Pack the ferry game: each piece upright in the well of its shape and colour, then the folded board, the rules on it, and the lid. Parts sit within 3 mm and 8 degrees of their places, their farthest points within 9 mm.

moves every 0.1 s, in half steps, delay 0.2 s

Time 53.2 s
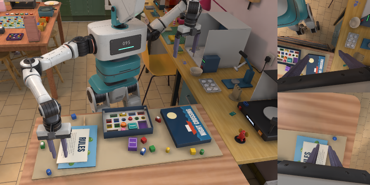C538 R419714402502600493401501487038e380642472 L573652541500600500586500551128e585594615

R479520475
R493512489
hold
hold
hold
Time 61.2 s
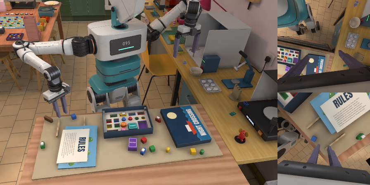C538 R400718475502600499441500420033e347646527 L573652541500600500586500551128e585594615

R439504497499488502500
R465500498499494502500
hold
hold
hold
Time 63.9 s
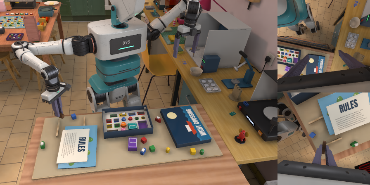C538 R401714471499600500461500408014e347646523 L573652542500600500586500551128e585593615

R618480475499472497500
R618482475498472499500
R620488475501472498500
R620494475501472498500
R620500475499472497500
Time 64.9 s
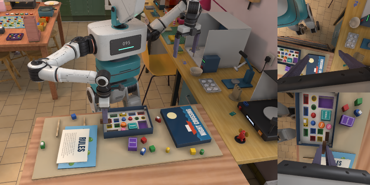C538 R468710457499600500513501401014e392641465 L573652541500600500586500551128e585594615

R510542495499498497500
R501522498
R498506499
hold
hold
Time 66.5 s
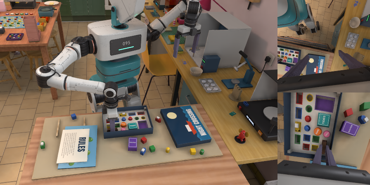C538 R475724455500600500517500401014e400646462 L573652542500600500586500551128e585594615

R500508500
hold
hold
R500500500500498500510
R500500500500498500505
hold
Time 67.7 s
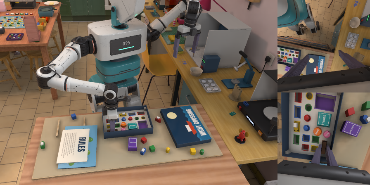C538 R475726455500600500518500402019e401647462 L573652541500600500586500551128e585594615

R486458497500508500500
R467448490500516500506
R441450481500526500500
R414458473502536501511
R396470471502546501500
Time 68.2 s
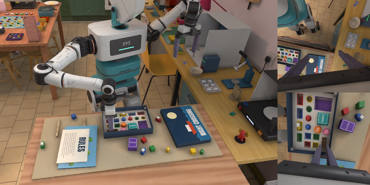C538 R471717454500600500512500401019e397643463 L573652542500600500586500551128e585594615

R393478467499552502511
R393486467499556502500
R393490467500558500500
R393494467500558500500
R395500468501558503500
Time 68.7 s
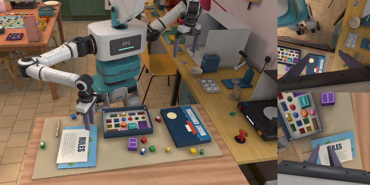C538 R444709446500600500468500405036e375642476 L573652542500600500586500551128e585594615

R395504468501558503500
R393506467499556502500
R393512467499554502500
R393518467499550502500
R404528471499542502500
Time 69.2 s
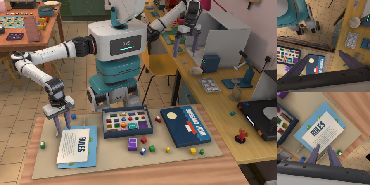C538 R418709438500600500426501432036e361643490 L573652541500600500586500551128e585594615

R420534475500532500500
R444536484500522500500
R471534492497512501500
R491522497497506501500
hold
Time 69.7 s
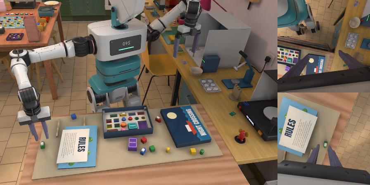C538 R391716430501600501405501468036e357644497 L573652541500600500586500551128e585594615

hold
hold
hold
R500518500
R502536501
R503534499500502500500
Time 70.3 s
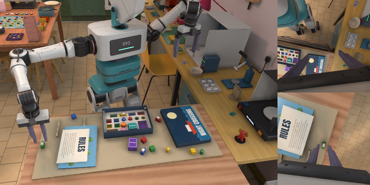C538 R390719430500600500404500471036e357644497 L573652542500600500586500551128e585594615

R501522498500502500476
R500514500
R500508500
hold
hold
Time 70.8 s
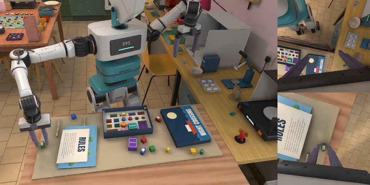C538 R390726430500600500404500472036e357644496 L573652541500600500586500551128e585594615

hold
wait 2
R502482501500498500500
R507464505500496500500
R529456521500490500500
R557458538500480500500
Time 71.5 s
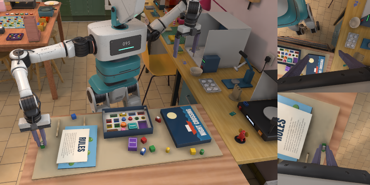C538 R390726430500600500404500472017e357644496 L573652541500600500586500551128e585594615

R579462552502468501500
R594466562502460501500
R601470567502454501500
R601476569503448499500
R602480569503444499500
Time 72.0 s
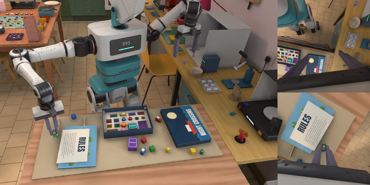C538 R407714441499600499414499450017e357644497 L573652542500600500586500551128e585594615

R604484570501442498500e534496453
R605488568501442498500e544490444 Le500496500
R605492568503442499500e557488438
R603496567503442499500e570490432
R602500569503444499500e580490431
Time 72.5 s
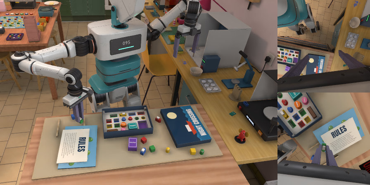C538 R435709459500600499451499413017e365643486 L573652541500600500586500551128e585594615

R604508570501448498500e597494431
R601518567501454498500e608500437
R589534560501462498500e603506450
R572544548501470498500
R543544528501480498500
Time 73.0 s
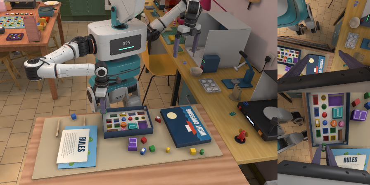C538 R464710478499600500500500400017e390641466 L573652542500600500586500551128e585594615

R519538511501490498500
R506522502501496498500
hold
R500500500
hold
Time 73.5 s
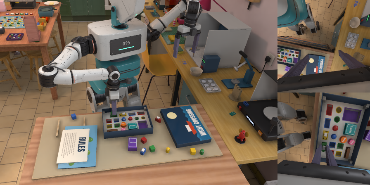C538 R474720485500600500518500402017e404645461 L573652541500600500586500551128e585594615

hold
R498502499
R498506499
R500510500
R501510498
R500508500
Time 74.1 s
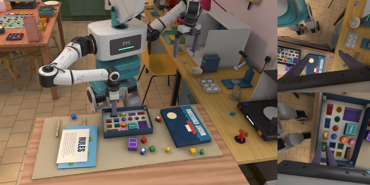C538 R474721485500600500517500402017e404645461 L573652542500600500586500551128e585594615

R500508500
R500510500
R500510500
R500510500
R500512500
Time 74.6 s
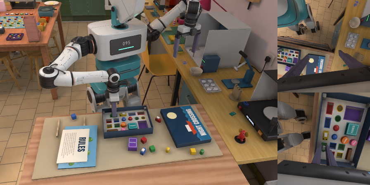C538 R474724485500600500517500402017e404646461 L573652541500600500586500551128e585594615

hold
R500504500
hold
R500500500
R500500500500500500510
R500500500500500500505
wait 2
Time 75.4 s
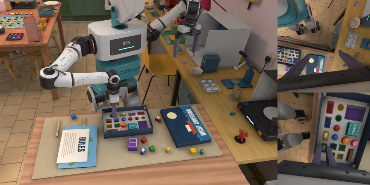C538 R474726485500600500517500402017e404648461 L573652541500600500586500551128e585594615

hold
hold
hold
R500488500
R500470500
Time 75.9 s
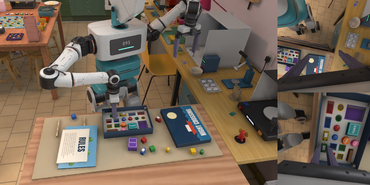C538 R474726485500600500517500402022e404648461 L573652541500600500586500551128e585594615

R489456500501496498500
R471448498502492494507
R439456497504488489500
R412474496504482484500
R398492495504478482513
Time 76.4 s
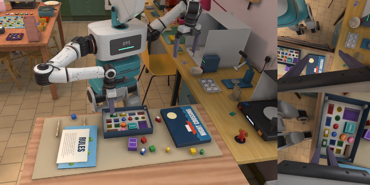C538 R470716485504600501521500402022e398644463 L574652541500600500586500551128e585594615

R393504495507476481500
R391510494509476480507
R388514493509474480500e396500662
R388518493511476483500e430500645
R398516495509480486500e460500611
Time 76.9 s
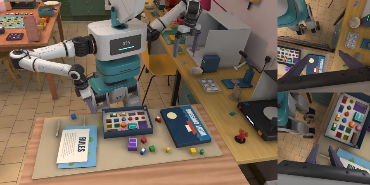C538 R441715484521597510541500409042e358644495 L573652542500600500586500551128e585594615

R417512495506484489500e477498575
R439506497504490495500e490500545
R462502499503494499500
R484502498
hold
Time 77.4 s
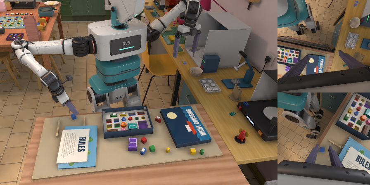C538 R420718483531593519554500416042e347644523 L573652542500600500586500551128e585594615

hold
hold
R499518502
R499534502
R500534500500502500500
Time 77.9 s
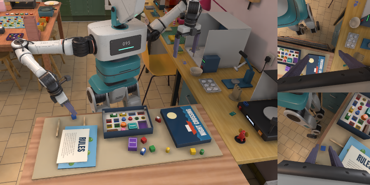C538 R417719483530593520555500416042e347644524 L573652542500600500586500551128e585594615

R500524500500502500477
R500514500
R500508500
hold
hold
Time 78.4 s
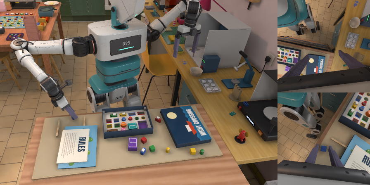C538 R417726483530593520554500416042e347643522 L573652542500600500586500551128e585594615

hold
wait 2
R501482498500498500500
R504464499500496500500
R524450498500486500500
R548442496500474500500
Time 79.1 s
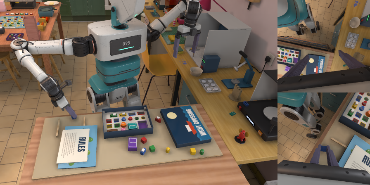C538 R417725483530593520554500416023e347643523 L573652541500600500586500551128e585594615

R577448494500458500500
R597460491500448500500
R602474490500444500500
R601484492500442500500
R601492492501442498500e607492377 Le501500498
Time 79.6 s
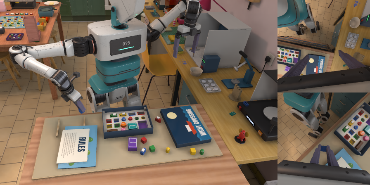C538 R433711481522594527577500436023e354644502 L573652542500600500586500551128e585594615

R601500492501442498500
R603508491498442499500
R603518491498444499500
R592530493499454497500
R574540495501466498500
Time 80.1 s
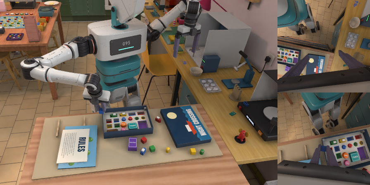C538 R461709479504593536599501487023e385643469 L573652541500600500586500551128e585594615

R544540497499478497500
R520534497499488497500
R506520500
R500506500500498500500
hold
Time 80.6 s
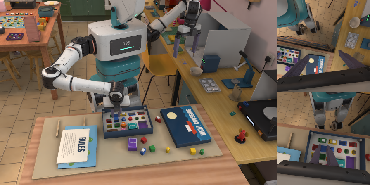C538 R478719477494593536599500517023e408647460 L573652541500600500586500551128e585594615

R500500500
hold
R501502498
R501506498500502500500
R500510500
R500510500
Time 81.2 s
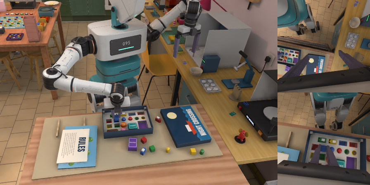C538 R478719477493593536598500518023e408647460 L573652542500600500586500551128e585594615

R500510500
R500512500
R500512500
R500512500
R500510500
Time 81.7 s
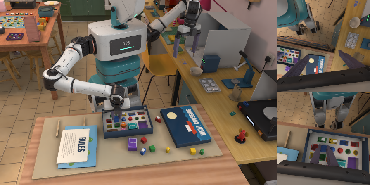C538 R478722477494593536599500517023e408649460 L573652542500600500586500551128e585594615

R500508500
hold
hold
hold
R500498500500500500510
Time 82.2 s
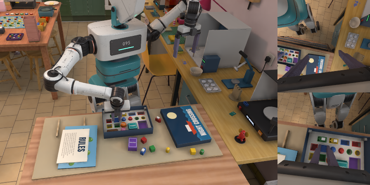C538 R478725477494593536599500517023e409650460 L573652541500600500586500551128e585594615

R500498500500500500505
hold
hold
hold
hold
R500494500
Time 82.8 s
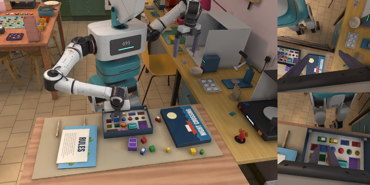C538 R478724477494593536599500517028e409649460 L573652541500600500586500551128e585594615

R500476500
R502456494498510499500e489472500
R511436483494528500500
R521430471492546499500
R532440459492556499500
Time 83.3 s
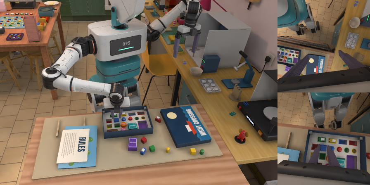C538 R478718476496594535599500511028e407646460 L573652542500600500586500551128e585594615

R537456450491558501503
R538468448492558504500
R538478448492560504505
R536484449490560503500
R535488451492560505500
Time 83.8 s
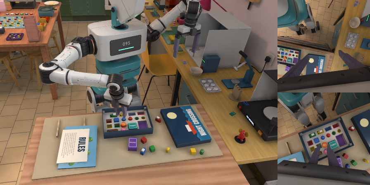C538 R488704464511596525591501459030e406640461 L573652542500600500586500551128e585594615

R535492451491560507500e529482496
R537496452494560506500e536478496
R535498451494560506500
R533502450495560509500
R535504451495560509500
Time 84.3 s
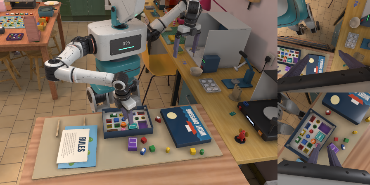C538 R497702450515598510554501416033e413635460 L573652542500600500586500551128e585594615

R537508452497560509500
R537512450497560509500
R538520448499560508500
R537528445499558508500
R536538449499556508500
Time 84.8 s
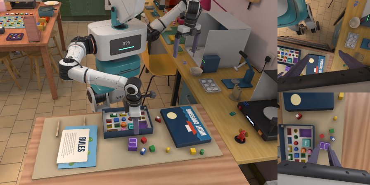C538 R507704436508600501499501400033e429633459 L573652542500600500586500551128e585594615

R533548457499552508500
R523552466500542506500
R513546481501530503500
R505534491499518502500
R501516496
